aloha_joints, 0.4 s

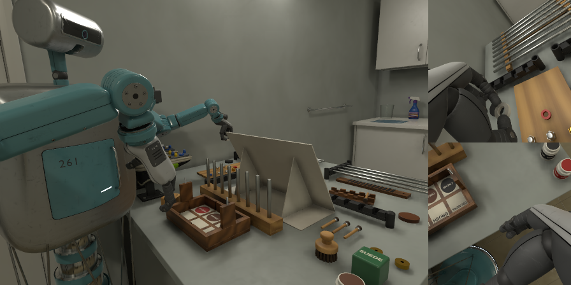R joints 90 22 -71 93 -82 93 -107, 412 -6 235, -72 23 -65, 69 19 -70, 96, tips 15 -12 123, 21 106 124, 4 106 125. L joints -48 49 84 90 42 -81 42, 120 796 174, 0 0 -100, -4 -100 0, 8, tips 18 -31 106, 18 -62 108, 7 -45 63. Torso joints 289. Base. Camera 822 -337 416, -56 81 -18, 82 56 -4
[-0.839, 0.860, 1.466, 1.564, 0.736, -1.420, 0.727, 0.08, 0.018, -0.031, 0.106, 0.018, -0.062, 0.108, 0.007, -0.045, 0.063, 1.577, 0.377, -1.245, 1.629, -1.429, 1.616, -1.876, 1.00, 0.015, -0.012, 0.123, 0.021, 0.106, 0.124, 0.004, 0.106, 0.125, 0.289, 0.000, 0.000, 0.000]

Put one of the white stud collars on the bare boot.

[-0.826, 0.854, 1.665, 1.730, 0.638, -1.786, 0.852, 0.00, 0.019, -0.041, 0.102, 0.020, -0.051, 0.102, 0.007, -0.045, 0.063, 1.578, 0.378, -1.245, 1.631, -1.429, 1.616, -1.874, 1.00, 0.015, -0.012, 0.123, 0.021, 0.106, 0.124, 0.004, 0.106, 0.125, 0.288, 0.000, 0.000, 0.000]
